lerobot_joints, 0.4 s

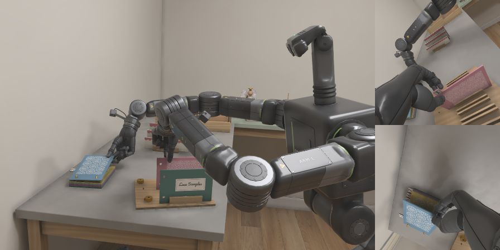R joints 102 42 -97 51 -54 60 -62, 729 -273 61, 50 83 -25, -7 -25 -97, 0, tips 15 42 124, 23 54 125, 6 53 125, -11 43 56, -22 42 51. L joints 90 14 -61 80 95 -72 -27, 527 -87 123, 0 -15 -99, -2 99 -15, 12, tips 15 -33 125, 23 -61 125, 7 -61 125, -10 -40 66, -21 -39 60. Torso joints 166. Base. Camera 633 942 477, -15 -96 -23, -99 15 4
{"right_j1.pos": 101.7, "right_j2.pos": 41.6, "right_j3.pos": -97.1, "right_j4.pos": 50.6, "right_j5.pos": -54.3, "right_j6.pos": 60.4, "right_j7.pos": -61.9, "right_grip.pos": 0, "right_thumb_x.pos": 15.4, "right_thumb_y.pos": 42.3, "right_thumb_z.pos": 123.7, "right_index_x.pos": 22.9, "right_index_y.pos": 54.0, "right_index_z.pos": 125.0, "right_middle_x.pos": 6.3, "right_middle_y.pos": 53.4, "right_middle_z.pos": 124.5, "right_ring_x.pos": -10.5, "right_ring_y.pos": 42.9, "right_ring_z.pos": 56.1, "right_little_x.pos": -22.0, "right_little_y.pos": 41.6, "right_little_z.pos": 51.1, "left_j1.pos": 90.3, "left_j2.pos": 13.6, "left_j3.pos": -61.1, "left_j4.pos": 80.4, "left_j5.pos": 94.7, "left_j6.pos": -72.3, "left_j7.pos": -26.8, "left_grip.pos": 13, "left_thumb_x.pos": 15.4, "left_thumb_y.pos": -33.4, "left_thumb_z.pos": 124.7, "left_index_x.pos": 23.4, "left_index_y.pos": -60.8, "left_index_z.pos": 125.5, "left_middle_x.pos": 6.8, "left_middle_y.pos": -60.7, "left_middle_z.pos": 125.1, "left_ring_x.pos": -10.1, "left_ring_y.pos": -40.2, "left_ring_z.pos": 65.8, "left_little_x.pos": -21.5, "left_little_y.pos": -38.8, "left_little_z.pos": 59.8, "t1.pos": 165.8, "forward.pos": 0.0, "left.pos": 0.0, "turn_left.pos": 0.0}

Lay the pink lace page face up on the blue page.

{"right_j1.pos": 102.2, "right_j2.pos": 41.5, "right_j3.pos": -97.5, "right_j4.pos": 50.9, "right_j5.pos": -54.9, "right_j6.pos": 60.6, "right_j7.pos": -61.3, "right_grip.pos": 1, "right_thumb_x.pos": 16.9, "right_thumb_y.pos": 52.8, "right_thumb_z.pos": 118.7, "right_index_x.pos": 21.9, "right_index_y.pos": 47.5, "right_index_z.pos": 122.5, "right_middle_x.pos": 5.8, "right_middle_y.pos": 47.9, "right_middle_z.pos": 122.0, "right_ring_x.pos": -10.7, "right_ring_y.pos": 43.1, "right_ring_z.pos": 55.7, "right_little_x.pos": -21.5, "right_little_y.pos": 41.3, "right_little_z.pos": 51.1, "left_j1.pos": 90.4, "left_j2.pos": 13.6, "left_j3.pos": -61.1, "left_j4.pos": 80.5, "left_j5.pos": 94.7, "left_j6.pos": -72.3, "left_j7.pos": -26.8, "left_grip.pos": 3, "left_thumb_x.pos": 15.4, "left_thumb_y.pos": -39.4, "left_thumb_z.pos": 124.7, "left_index_x.pos": 23.4, "left_index_y.pos": -55.8, "left_index_z.pos": 125.5, "left_middle_x.pos": 6.8, "left_middle_y.pos": -55.7, "left_middle_z.pos": 125.1, "left_ring_x.pos": -10.2, "left_ring_y.pos": -40.1, "left_ring_z.pos": 65.7, "left_little_x.pos": -21.2, "left_little_y.pos": -38.9, "left_little_z.pos": 59.9, "t1.pos": 165.8, "forward.pos": 0.0, "left.pos": 0.0, "turn_left.pos": 0.0}
